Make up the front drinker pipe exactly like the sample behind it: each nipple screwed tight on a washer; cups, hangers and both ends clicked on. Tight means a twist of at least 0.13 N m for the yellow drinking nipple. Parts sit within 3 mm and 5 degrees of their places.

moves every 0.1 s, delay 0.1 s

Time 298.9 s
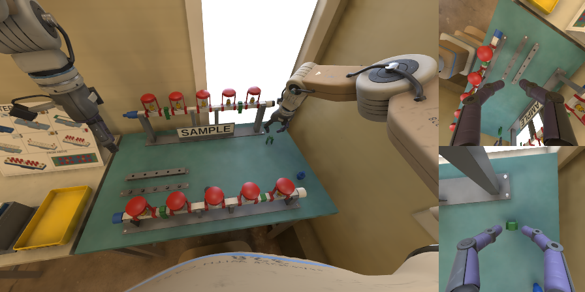C549 R565622381500597525600501499034t500475646i500525647e578533313 L430568314500600500439500579025t500521646i500479646e399488268

R500502498e495509501
Re497509501
hold
R500499497
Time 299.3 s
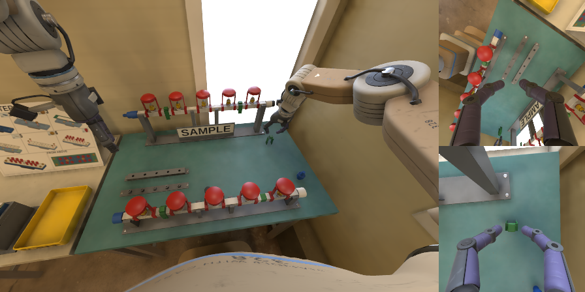C549 R565623381500597525600500499034t500475646i500525647e578536313 L430567314500600500439500579025t500521646i500479646e399488268

hold
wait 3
L500500498
hold
L500499498
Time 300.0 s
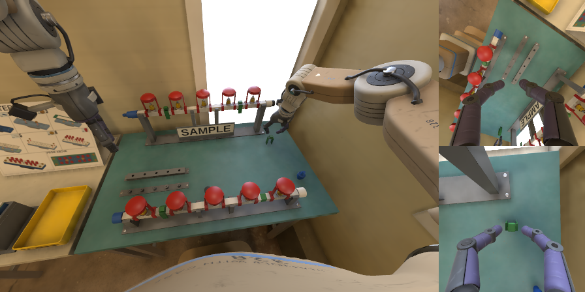C549 R565623381500597525600500499034t500475646i500525647e578536313 L430568314500600500439500579025t500521646i500479646e399488268

R500498497
hold
R500502497t500503499i500495499
R499508498t500510497i500485496
R499512498t500505499i500494498
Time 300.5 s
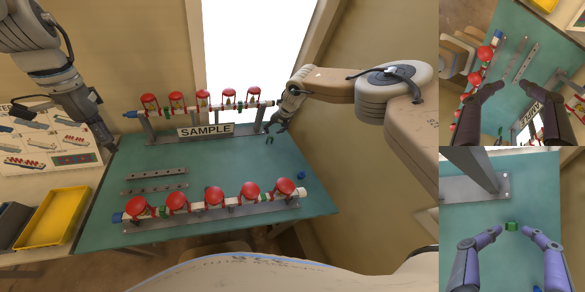C549 R565624381500597525600500499030t500476646i500523646e578537313 L430567314500600500439500579025t500521646i500479646e399488268

R500512498501499500500t500511497i500485495
R500509497t500496502i500506502
R500504497
R499502497i500511504
